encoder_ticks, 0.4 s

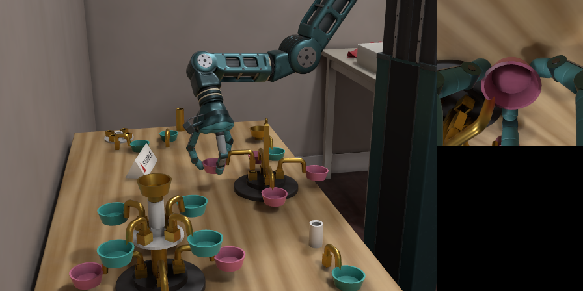R joints 9 29 66 41 -96 90, 538 2 74, 0 1 -100, -8 -100 -1, 47, tips 0 -31 152, 28 16 152, -28 16 152. Torso joints 746. Base. Camera 1114 1187 598, -42 -84 -34, -89 45 -2
2149,2374,2801,2509,951,3073,47,0,-31,152,28,16,152,-28,16,152,746,0,0,2048

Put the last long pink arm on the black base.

2153,2377,2776,2515,965,3063,32,0,-16,147,11,4,145,-11,4,145,746,0,0,2048
